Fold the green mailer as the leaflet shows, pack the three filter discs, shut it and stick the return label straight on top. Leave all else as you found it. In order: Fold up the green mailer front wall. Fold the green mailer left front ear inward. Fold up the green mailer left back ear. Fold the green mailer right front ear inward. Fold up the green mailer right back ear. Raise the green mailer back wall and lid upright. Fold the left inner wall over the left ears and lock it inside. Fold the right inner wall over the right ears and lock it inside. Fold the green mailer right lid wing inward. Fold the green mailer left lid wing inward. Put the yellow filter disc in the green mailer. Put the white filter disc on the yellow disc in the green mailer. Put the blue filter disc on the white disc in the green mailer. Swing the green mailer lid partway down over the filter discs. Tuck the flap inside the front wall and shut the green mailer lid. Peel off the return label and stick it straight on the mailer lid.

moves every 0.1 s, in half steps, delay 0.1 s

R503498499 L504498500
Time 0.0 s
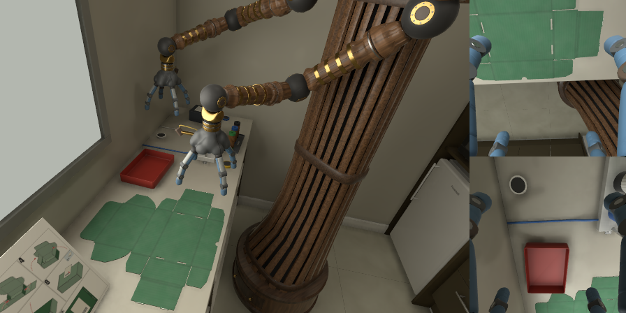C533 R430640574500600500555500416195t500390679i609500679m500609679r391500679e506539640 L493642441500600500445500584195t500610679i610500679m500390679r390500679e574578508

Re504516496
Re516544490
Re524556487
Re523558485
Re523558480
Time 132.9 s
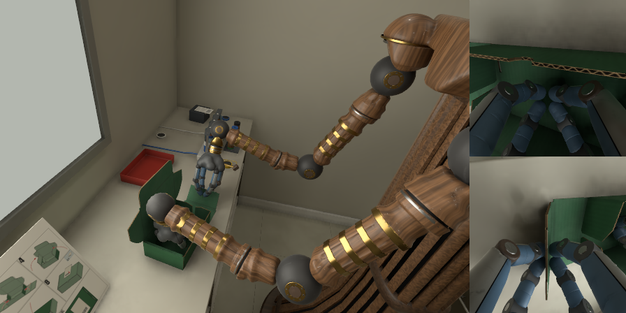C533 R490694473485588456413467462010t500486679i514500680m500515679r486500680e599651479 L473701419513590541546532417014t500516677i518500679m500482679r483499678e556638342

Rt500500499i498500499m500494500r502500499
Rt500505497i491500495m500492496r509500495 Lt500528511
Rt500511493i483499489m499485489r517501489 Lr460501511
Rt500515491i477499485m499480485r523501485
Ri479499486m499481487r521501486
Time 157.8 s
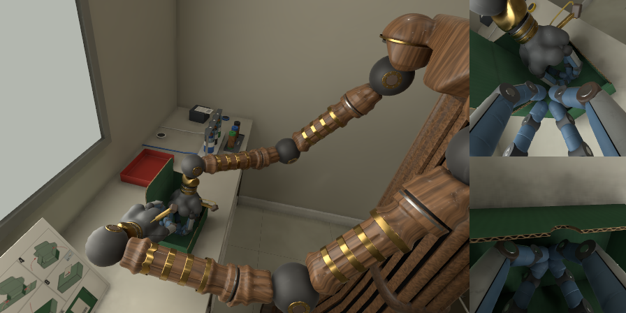C533 R472702425488598482417480448002t500490674i512500676m500512676r489501675e573638485 L461658398518558580598500478011t500516679i516500679m497485678r484500679e551634334

L498498555m504499501
L483500552m504498502
L473500549m503497502
L474502539
L497500505
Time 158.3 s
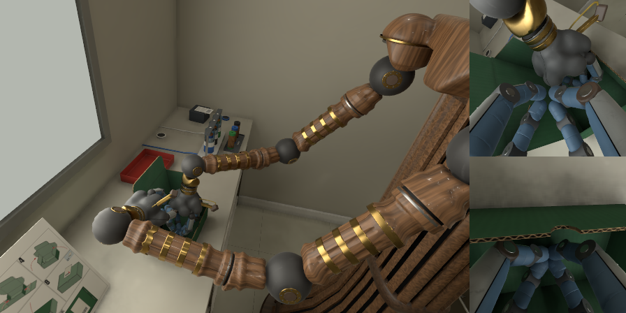C533 R472703425488598482417480448002t500490674i512500676m500512676r489501675e573638485 L458658411519557580597499478011t500516679i516500679m501485679r484500679e548632339

L524498469m501497501
L530496448m500497501e524518474
L524496443m499497501e518512473
L510496443e505500476
R504510497 L500498446m498498501
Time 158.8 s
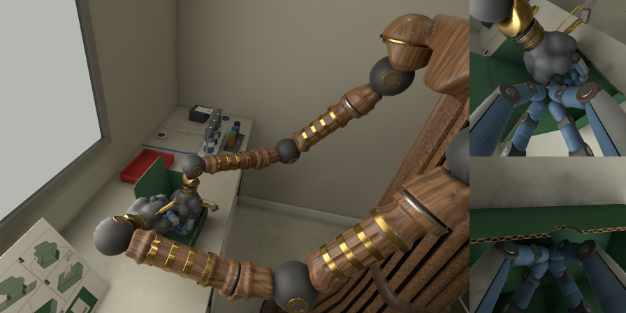C533 R472703425488598482417480448002t500490674i512500676m500512676r489501675e573638485 L462658402518557580598500478012t500516679i516500679m502484679r484500679e552635336

R503500499 L495498464
R503488499 Lm498498501
R504488500
R504492500500500500500t500493504i506500503m500506503r494500503
Rr494500504 Lm500501500
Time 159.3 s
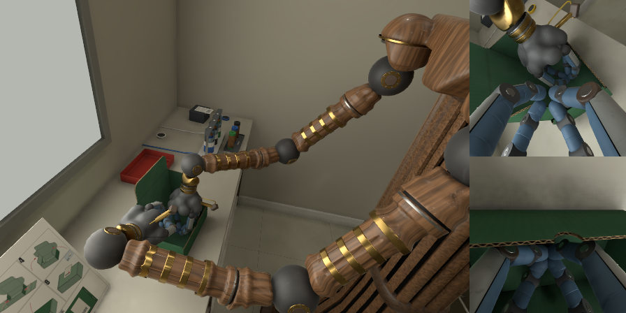C533 R472701424488598481417480448003t500488675i512500676m500511676r488500675e573638485 L461658396518557580598500478013t500516679i516500679m500483679r484500679e552634333

Rt500495503m500506503r495500503
hold
Lm500501499
L502500501
L500500500
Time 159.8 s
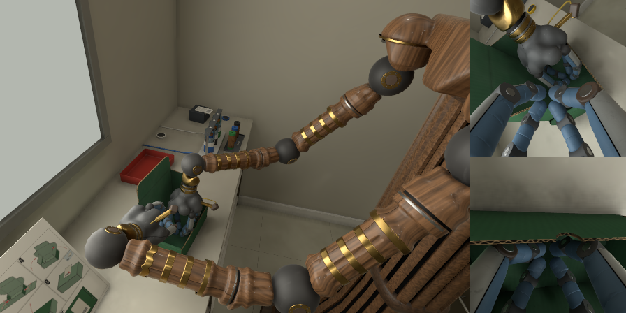C533 R472701424489598481417480448015t500483679i518500679m500517679r483500679e573638485 L461658396518557580598500478012t500516679i516500679m500484679r484500679e552634333

hold
hold
Rt500499501
hold
R504474502t500493501i506500500m500506500r494500500 L503496495t500502500i501500499m500498500r498500500
R504432502t500485500i511500500m500512500r488500500 L503488484
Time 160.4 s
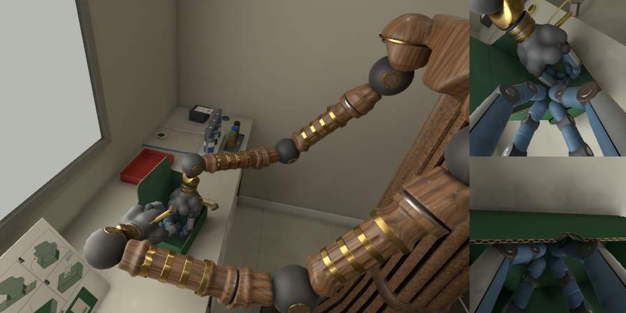C533 R472700424489598481417481448016t500482679i518500679m500518679r482500679e573638485 L461658395518557580597500478012t500516679i516500679m500485678r484500679e552634333

R514410512t500484499i516500500m500516500r484500500 L503482475i501500500
R538416528504500497500t500484499i518500500m500518500r482500500 L504482473
R558442544504502496500t500484500i519500500m500519500r481500500e523510525 L503488477500502504500
R570472561507504495500t500486500i516500500m500516500r484500500e545522527 L498494486502508510500
R572494576507504495500e556528521 L496500494504512515500
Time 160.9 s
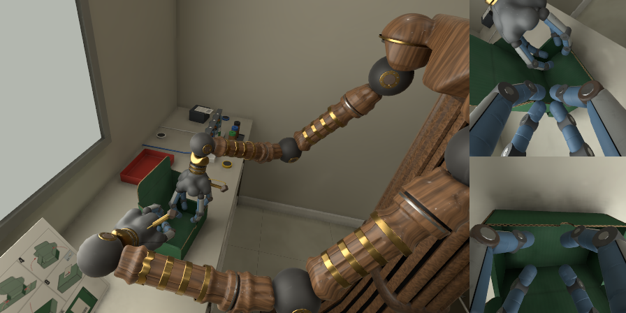C533 R481682431489598484416482449063t500458679i541500678m500541678r459500678e577639489 L461655389518557580597502477015t500518679i517500679m500483678r483500679e552634330

R562502586505502494500t500496500 L496502496504514515500
R553504595505502494500 L494500495504512515500
R545504598505502494500 L495500493504512515500
R540504600504502496500 L496502494503512517500
R535504602506502496500 L495502493503512517500
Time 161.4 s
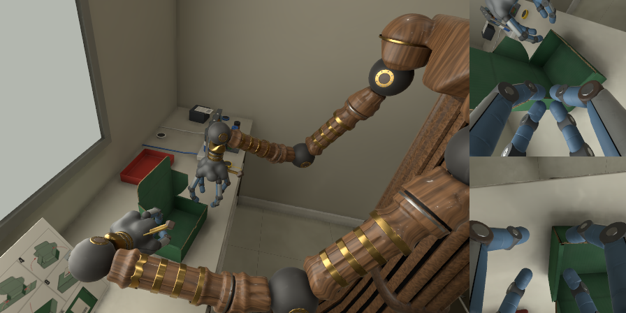C533 R495682456492599488414488450077t500451679i548500678m500548679r452500678e594646493 L459656387520557580592517465015t500518679i517500679m500483678r483500679e549632329

R532504603e529504523 L495502493504514515500
R529504604504500496500 L495500491504514515500
R528502605504502496500 L496500494504512515500
R527502603504502496500 L496502494504512515500
R526502602506502496500 L495502491503512517500
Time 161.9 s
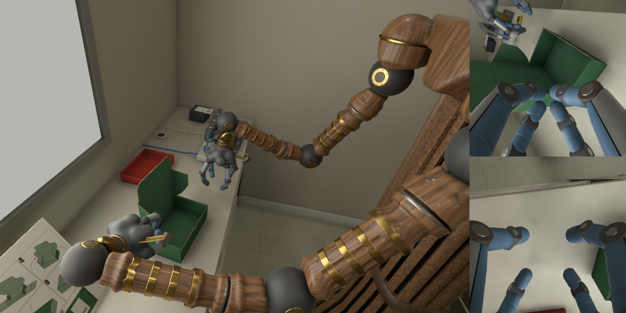C533 R504683487495600492413492451077t500451679i548500678m500548679r452500678e606649498 L457657385521557580583533454015t500518679i517500679m500483678r483500679e546629328

R525500604 L495500491503512517500
R525500604504502497500e511488537 L495500491504512515500
R522498605504502496500 L495500493504512515500
R519498605506502496500 L496502494504512515500
R518498605505502498500 L497502492505512516500
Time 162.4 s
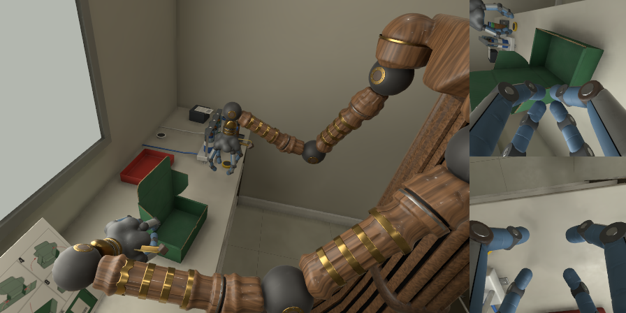C533 R510683516498600496412496452077t500451679i548500678m500548679r452500678e610647507 L455657383522557579571546447015t500518679i517500679m500483678r483500679e544626326

R517498602505502498500 L495500491505512518500
R518500603506502496500 L495500491503512517500
R517514593e502482541 L495500491504512515500
R514536576503502499500e506488529 L495502491504514515500
R509540549503502499500 L498502495503510513500
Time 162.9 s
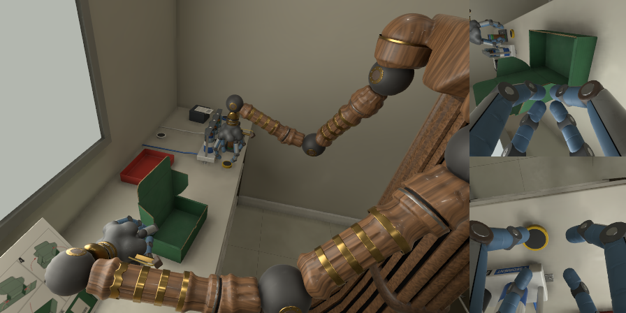C533 R514687542500600499411499454077t500451679i548500678m500548679r452500678e612643516 L453658380523557579556559441015t500518679i517500679m500483678r483500679e542624325

R505520521
hold
hold
hold
hold
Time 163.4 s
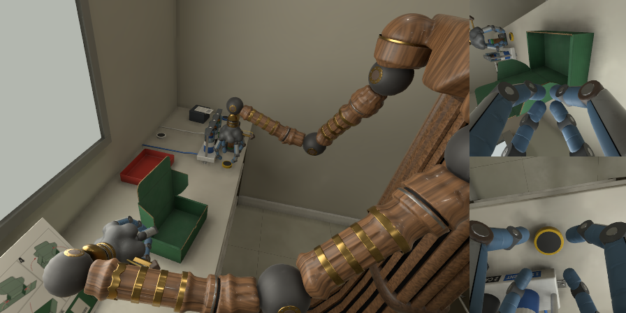C533 R515690545500600500411500454077t500451679i548500678m500548679r452500678e613643516 L453658380523557579553560441015t500518679i517500679m500483678r483500679e542624325

L501498498
R500498496
L504496497
hold
hold
hold
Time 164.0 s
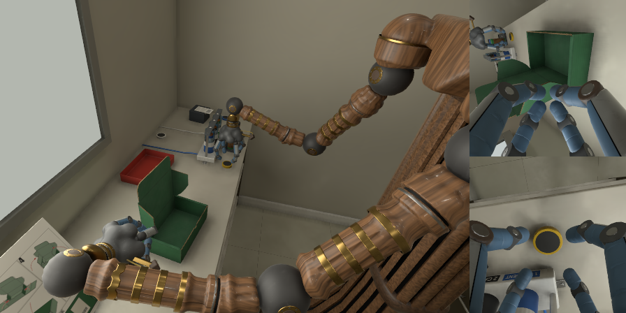C533 R514690544500600500411500454077t500451679i548500678m500548679r452500678e612644516 L453658380523557579553560441015t500518679i517500679m500483678r483500679e542624325

R500514500
R500532500
R500538500
R500536500
R501536498
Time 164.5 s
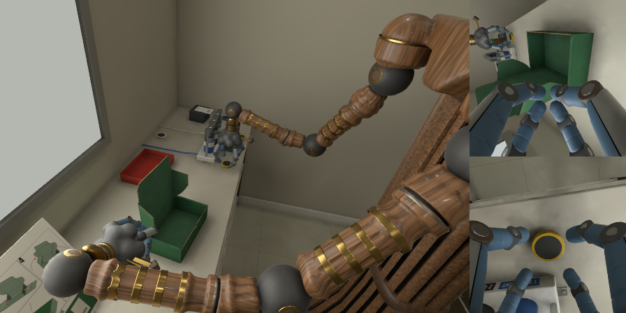C533 R514698545500600500411500454077t500451679i548500678m500548679r452500678e613644514 L453658380523557579553560441015t500518679i517500679m500483678r483500679e542624325

R504532497
R503520499502500501500
hold
hold
Rt500502500i498500500m500498500r502500500
Rt500508500i493500500m500493500r507500500
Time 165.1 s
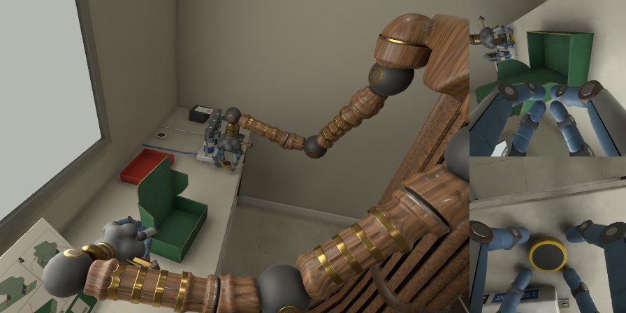C533 R514703544500600500411500454077t500451679i548500678m500548678r452500678e613645513 L453658380523557579553560441015t500518679i517500679m500483678r483500679e542624325

Rt500511500i489500500m500489500r511500500
Rt500512500i489500500m500489500r511500500
Rt500512500i489500500m500489500r511500500
Rt500501500i499500500m500498500r502500500
Rt500504498i493500497m500493497r506500497
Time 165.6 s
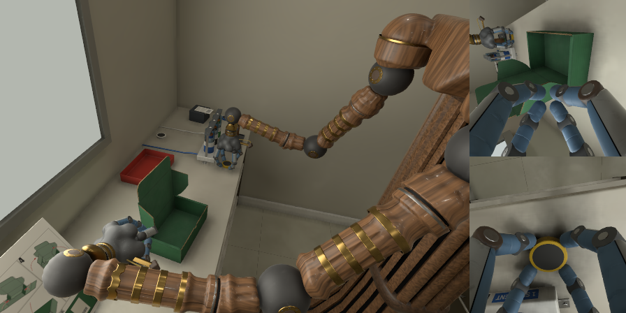C533 R514703544500600500411500454052t500465679i536500679m500537679r464500679e613645513 L453658380523557579553560441015t500518679i517500679m500483678r483500679e542624325

Rt500507496i488500495m500487495r511500495
R503496499t500510495i486500494m500486494r513500494
R503486499t500509496r512501495
R501472494i488500495m500488495
R497450474
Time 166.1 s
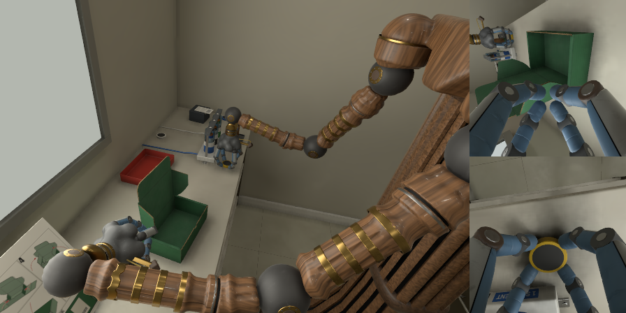C533 R514701544500600500411500454049t500466678i535500678m500535678r466500677e613645513 L453658380523557579553560441015t500518679i517500679m500483678r483500679e542624325

R496436449
R492444422e486500493
R488462403
R487472395
R486476393
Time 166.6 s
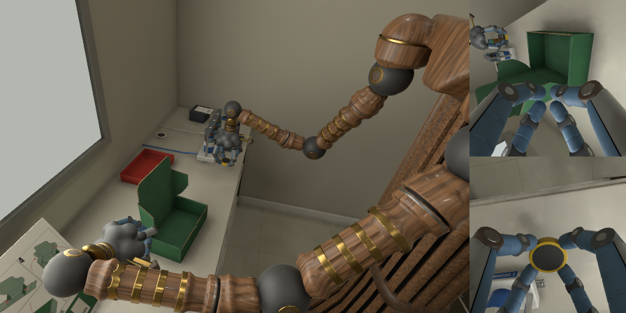C533 R512689529500600501411500454049t500466678i535500678m500535678r466500677e611646510 L453658380523557579553560441015t500518679i517500679m500483678r483500679e542624325

R486478393
R488478394
R487480395e472494493
R486480397e467486513
R486480397e462480519
